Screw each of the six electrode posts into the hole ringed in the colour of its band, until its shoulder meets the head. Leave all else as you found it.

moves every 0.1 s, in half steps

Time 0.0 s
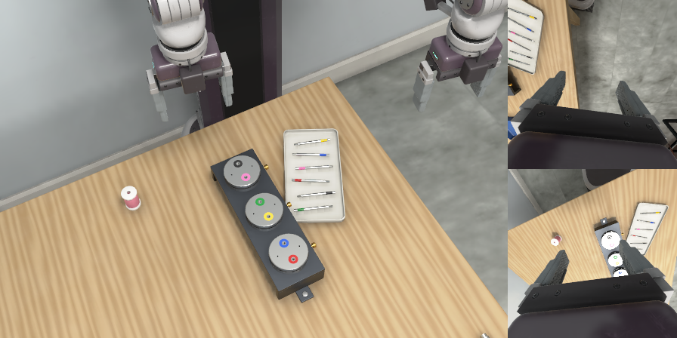C558 R470697404500600500597500525094e458581442 L575704411500600500597500525094e560590448

R499498502 L499498502500500500460
R470498497500510500500 L481506498502488496460
R425500490500528500500 L451520492503470490460
R392500486500540500500 L421532484502454483460
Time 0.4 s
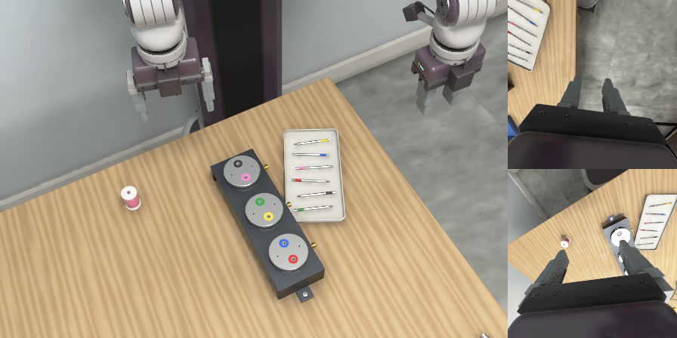C558 R463697403500600500599500515094e454581441 L570706410504600501593496536040e556591446

R375500482500544500500 L403538480501442479500
R380500482499542502500 L395540478496438476500
R394498485499538502500 L395544478490436475500
R428496492499526502500 L398544477482436473500
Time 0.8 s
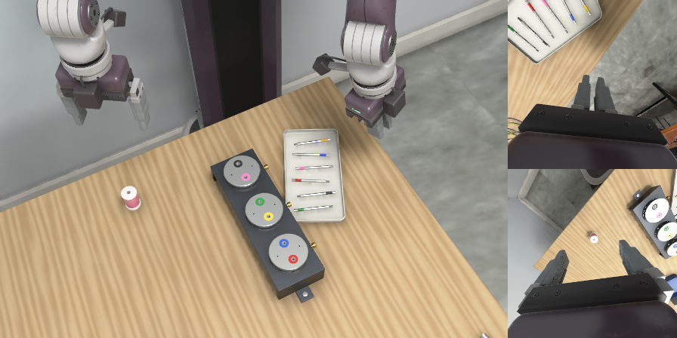C558 R438697399502600500599498484094e442582439 L548716404521598504566483574014e536601438

R470498499 L399546478476436475500
L404550478473440478500
L412552480471446482500
L430552484474458485500
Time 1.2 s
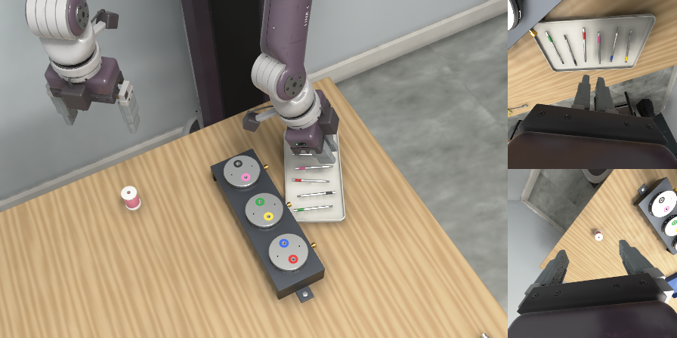C558 R434697398501600500598499479094e440582439 L524728398539592499519493598014e515616435

L453550491480472490500
L476546495488484497500
R503496504 L494542499
L501530503
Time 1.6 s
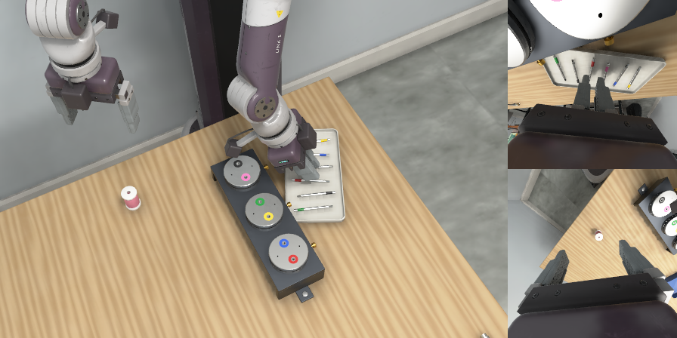C558 R434697398501600500598499480094e440582439 L519739397543590497509499600014e509628435

hold
L502500501497500501500
hold
hold
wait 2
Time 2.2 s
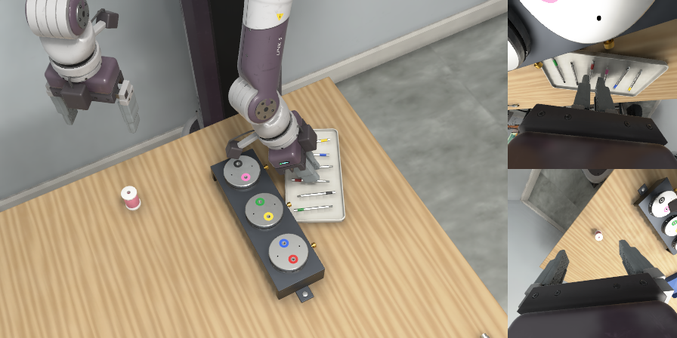C558 R434697398501600500598499480094e440582439 L519739397542591496509500600014e509629435

hold
R503496504 L503496504
hold
R503498504
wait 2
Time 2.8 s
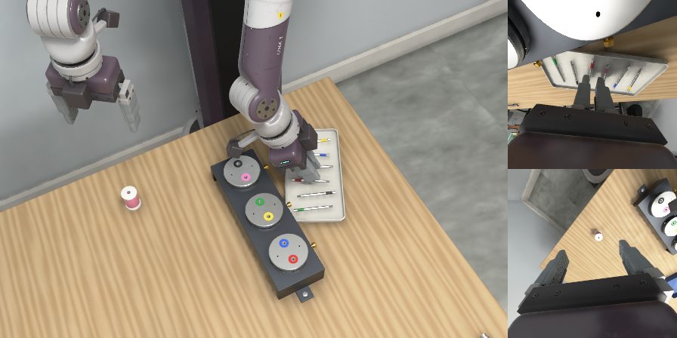C558 R434697398501600500598499480094e440582439 L519739397542591496509501600014e509629435

L502504496
L501510494
L500512496500500500500
L502510501
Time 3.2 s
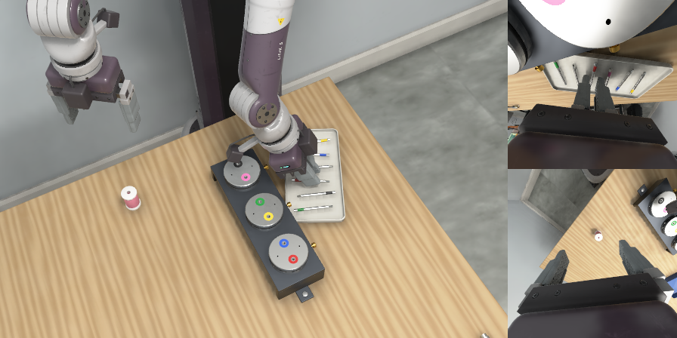C558 R434697398501600500598499480094e440582439 L519741396542591496509500600014e509632434

L502506501
L501504503
L501502503
hold
hold
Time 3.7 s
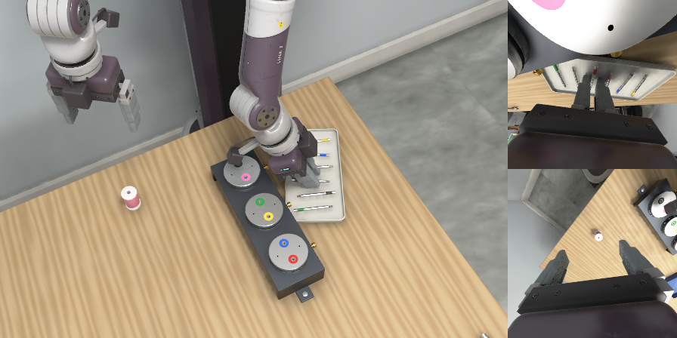C558 R434697398501600500598499480094e440582439 L519742396542590496509500600014e509633434

L501498503
L501498503500500500486
hold
hold
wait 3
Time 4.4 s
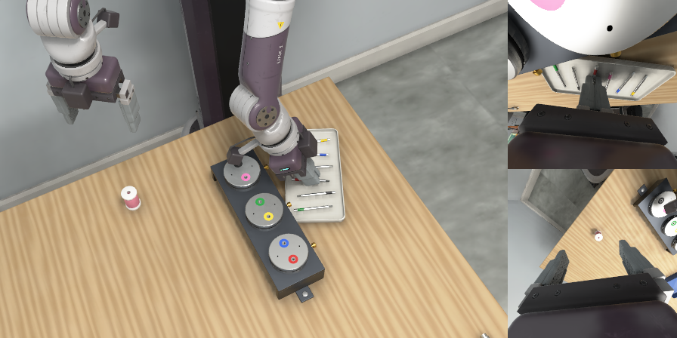C558 R434697398501600500598499480094e440582439 L519742396542590496509500600004e509633434

L499480502501500512500
L494462504505498527500
L488458506512496550500
L485460504515498565500
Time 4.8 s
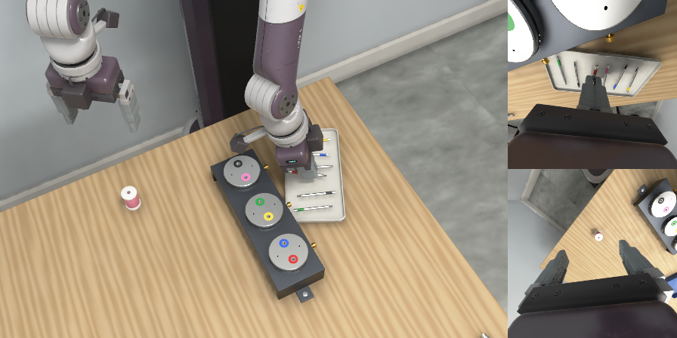C558 R434697398501600500598499480094e440582439 L518736397523597500508498600004e515623433

L490464497508504548500
L498472495499512524500
L499478493493530510500
L498480490488548503500
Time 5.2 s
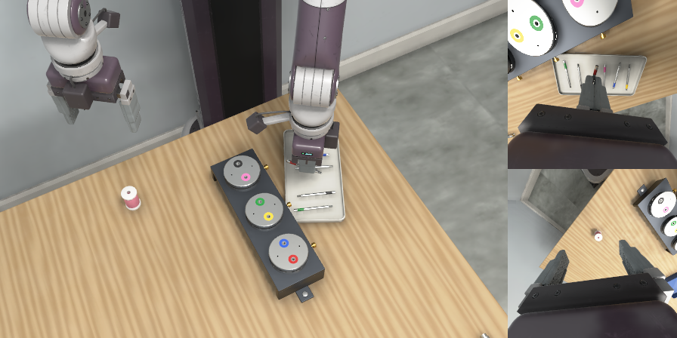C558 R434697398501600500598499480094e440582439 L516730395500600501521499598004e524615433

L499480488482566500500
L499480484479580499500
L501480479474590494500
L500482478471596491500
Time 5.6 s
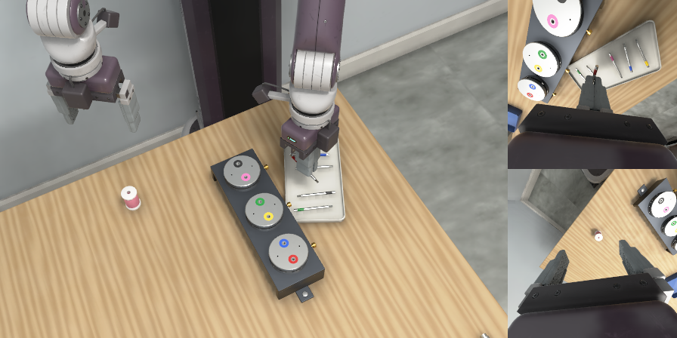C558 R434697398501600500598499480094e440582439 L516727392498599488566511575004e524610435

L498484477469596485500
L499484479469592481500
L499484479471588477500
L499486479470586475500
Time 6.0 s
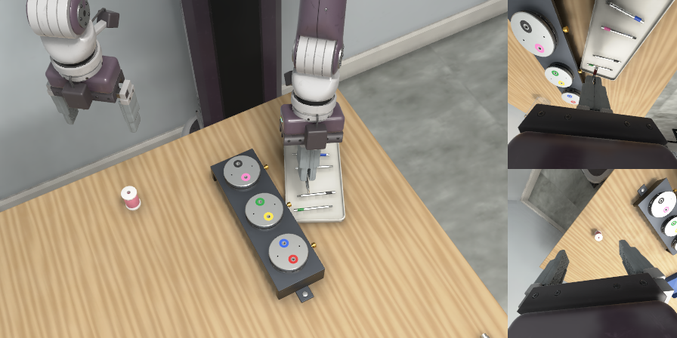C558 R434697398501600500598499480094e440582439 L515723386494594466600507500004e525608438

L501488480470582470500
Re500498500 L501486480470578466500e508518535
L501486480468578460500
L500486478466582455500
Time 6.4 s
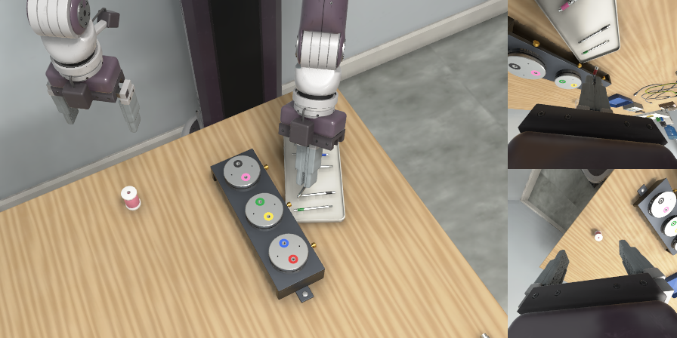C558 R434697398501600500598499480094e440582439 L514721381491586450579476444004e526611444

L499486475464584450500
L499488475462582444500
L498486477462580440500
L498486477462576435500
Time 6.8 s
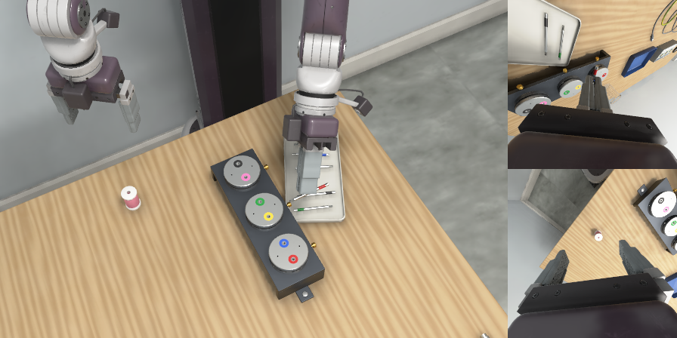C558 R434697398501600500598499480094e440582439 L514718375488574434514436425004e526613444

L499486475461572433500
L497488474461568428500
L498488472460566425500
L498488472461560424500
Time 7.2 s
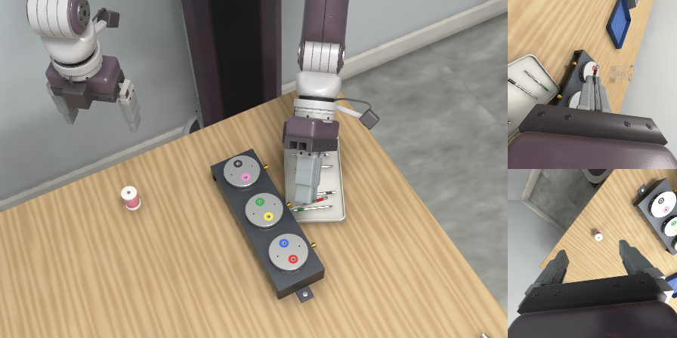C558 R434697398501600500598499480094e440582439 L513716369486560421441431458004e526618443

L496488471464554427500
L497492474469546434500
L496496476475536441500
L492502474480530450500
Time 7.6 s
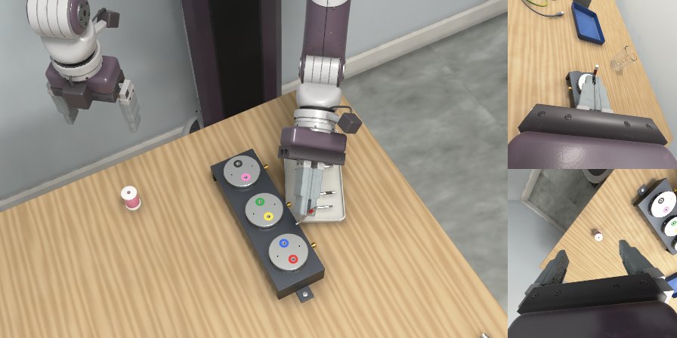C558 R434697398501600500598499480094e440582439 L512714362484548414406467499004e526624441

L491508472485528462500
L491514472488526470500
L488518474489526477500
L488518479491522482500
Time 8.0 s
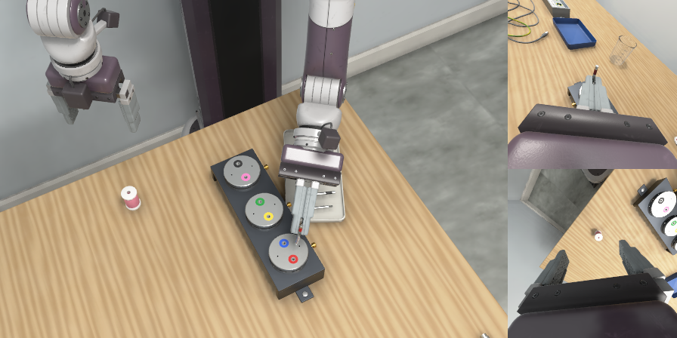C558 R434697398501600500598499480094e440582439 L509717355478543413403493521004e527631438

L493516483494518486500
L495508491497510492500
L500500500499504497500
hold
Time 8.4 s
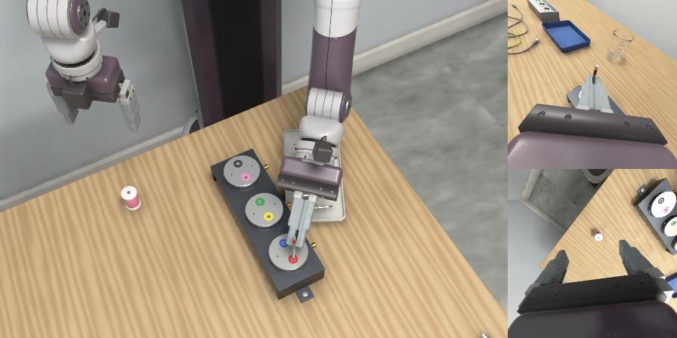C558 R434697398501600500598499480094e440582439 L508720352473542413405500530004e529638441

L501498503
hold
hold
Re501498498 L499504502e505530531
Re499498497 L499508502e504536533
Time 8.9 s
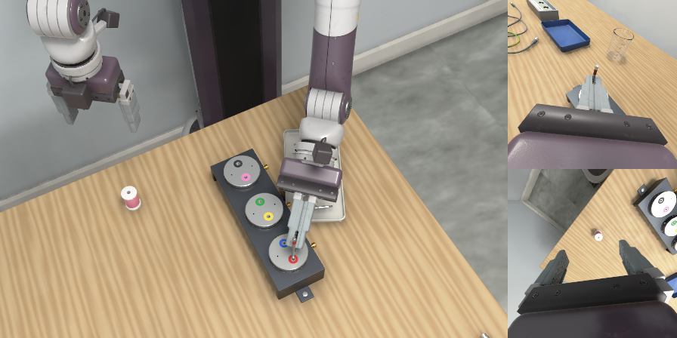C558 R434697398501600500598499480094e440581439 L508721352473543414405500530004e529641443

L501506503498500499500
L501506503
L501504503
L502502501500502500500
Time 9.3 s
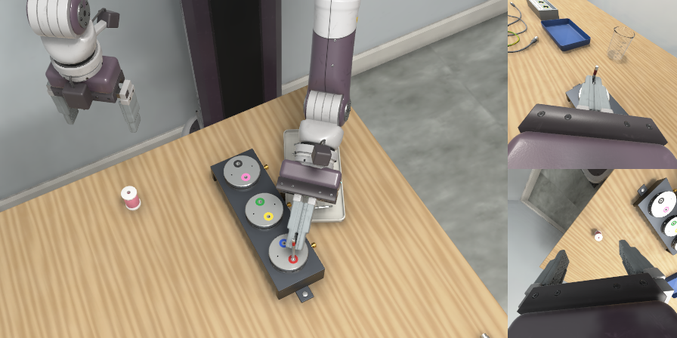C558 R434697398501600500598499480094e440581438 L508722352473542413405501530004e529643445

L500500500500516500500
L501498503500530500500
L502498501500534500500
L502496501500534500500
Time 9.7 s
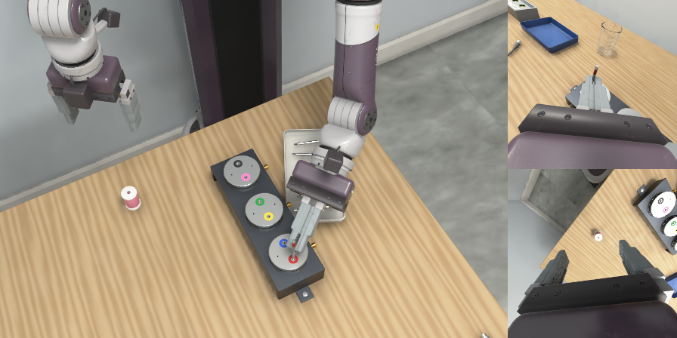C558 R434697398501600500598499480094e440581439 L508722352455543422414500550004e535644441

L502494501498536499500
L502492501497534501500
L501492503497520501500
hold
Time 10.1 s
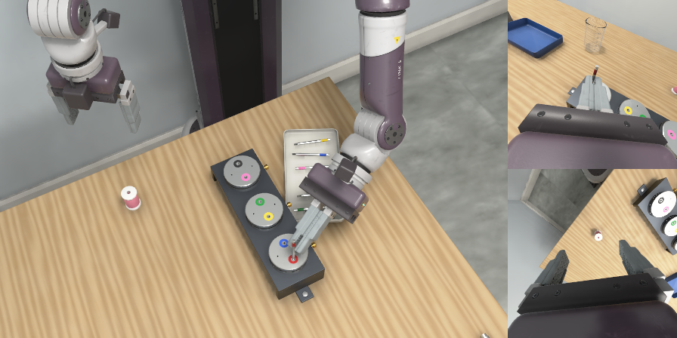C558 R434697398501600500598499480094e440581439 L509723352440543432425501566004e541645437

hold
L500496504500500500500
hold
hold
hold
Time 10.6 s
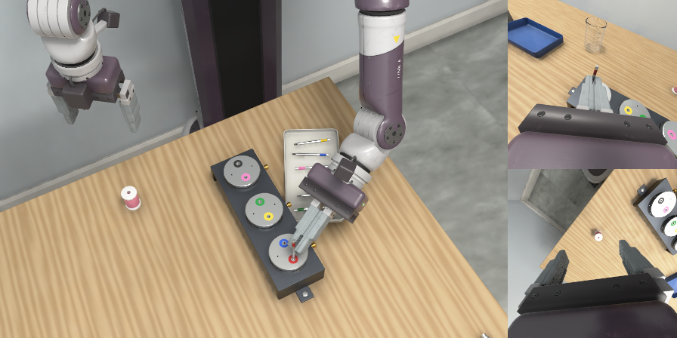C558 R434697398501600500598499480094e440581439 L509723352441543432425501566004e541645437

L500496504499500502510
L500496504499500502508
hold
L496498498490486506500
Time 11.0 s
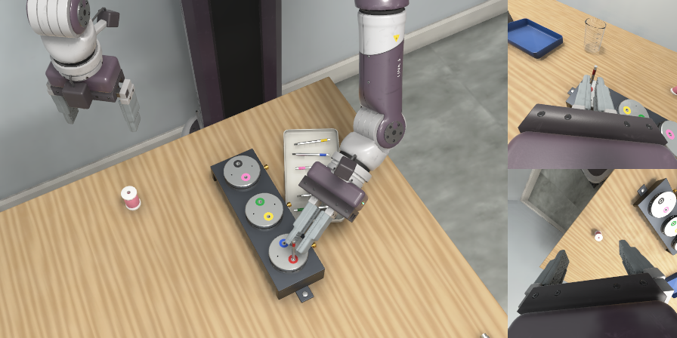C558 R434697398501600500598499480094e440581439 L508722352441541430424501565012e541645437

L493496492481470513500
L494494490477460516500
L497494492475458515500
L496496500480472508500
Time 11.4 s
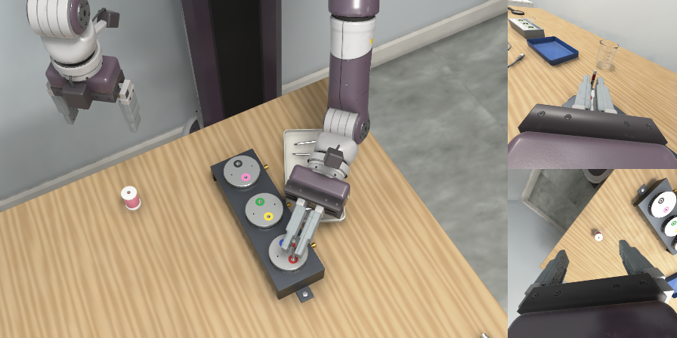C558 R434697398501600500598499480094e440581439 L506721350459523412409500542012e534652442

L493498505492488503500
L488498483
L479498457
L472498442
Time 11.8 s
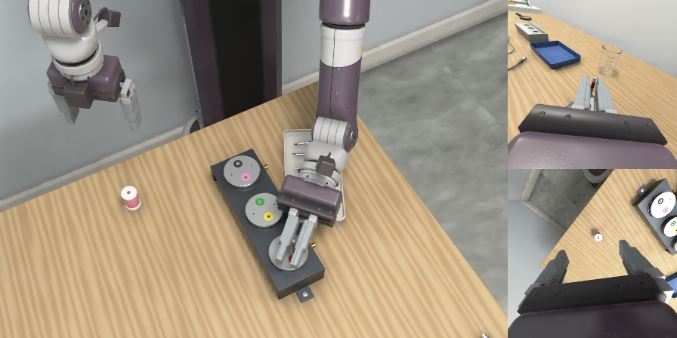C558 R434697398500600500598499480094e440581438 L504721343462521410408501539013e531656442

L468498438
L481498456
R499498502 L504498482
L520496518
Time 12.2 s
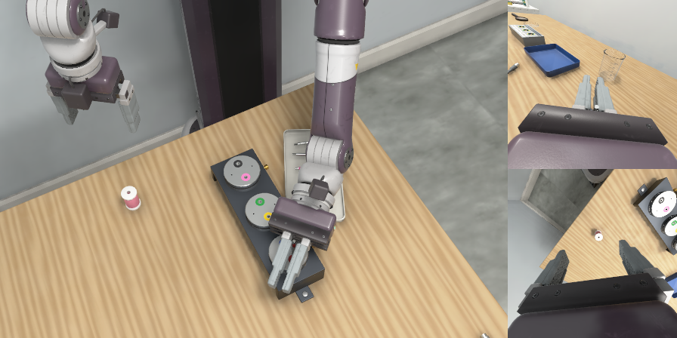C558 R434697398501600500598499479094e440581439 L501721335461521410408501540012e530662438

L530498552
L535498566
L534498563
R503498504 L516500545
